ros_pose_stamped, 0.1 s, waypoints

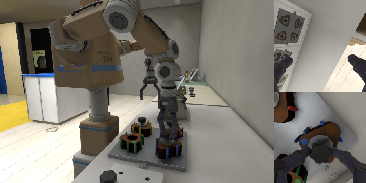R 432 -240 94, 0 0 -100, 66 -75 0, 34, tips 0 -25 146, 0 26 147. L 277 185 136, 0 0 -100, -92 -40 0, 102, tips 0 60 146, 0 -59 147. Base. Camera 484 -810 352, -28 94 -17, 96 29 0
right_pose: {position: {x: 0.4325, y: -0.2403, z: 0.0935}, orientation: {x: 0.935, y: 0.355, z: -0.002, w: 0.000}}
right_gripper: {position: 0.0345}
right_thumb: {thumb_x: 0.0000, thumb_y: -0.0248, thumb_z: 0.1462}
right_index: {index_x: 0.0000, index_y: 0.0263, index_z: 0.1466}
left_pose: {position: {x: 0.2771, y: 0.1846, z: 0.1356}, orientation: {x: 0.836, y: -0.548, z: 0.001, w: 0.001}}
left_gripper: {position: 0.1020}
left_thumb: {thumb_x: 0.0000, thumb_y: 0.0595, thumb_z: 0.1461}
left_index: {index_x: 0.0000, index_y: -0.0591, index_z: 0.1467}
base: {forward: 0.0000, left: 0.0000, turn_left: 0.000}

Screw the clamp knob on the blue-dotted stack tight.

right_pose: {position: {x: 0.4329, y: -0.2400, z: 0.0937}, orientation: {x: 0.915, y: 0.403, z: -0.002, w: 0.002}}
right_gripper: {position: 0.0178}
right_thumb: {thumb_x: 0.0000, thumb_y: -0.0100, thumb_z: 0.1404}
right_index: {index_x: 0.0000, index_y: 0.0021, index_z: 0.1379}
left_pose: {position: {x: 0.2770, y: 0.1845, z: 0.1355}, orientation: {x: 0.836, y: -0.549, z: 0.001, w: 0.001}}
left_thumb: {thumb_x: 0.0000, thumb_y: 0.0600, thumb_z: 0.1461}
left_index: {index_x: 0.0000, index_y: -0.0600, index_z: 0.1466}
base: {forward: 0.0001, left: 0.0003, turn_left: -0.001}
